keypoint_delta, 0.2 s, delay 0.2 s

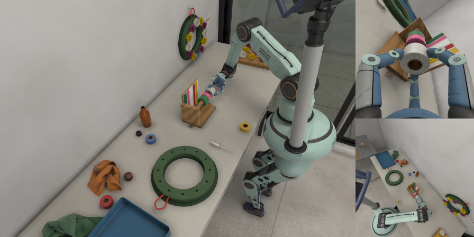R 121 860 1104, -56 7 -83, -77 -42 48, 49, tips 0 -31 146, 29 17 146, -29 16 146. Base. Camera 1805, -6 69 72, 100 9 0

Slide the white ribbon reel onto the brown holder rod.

R480500469489494507512506493t500515495i479489492m519488492 B500500500
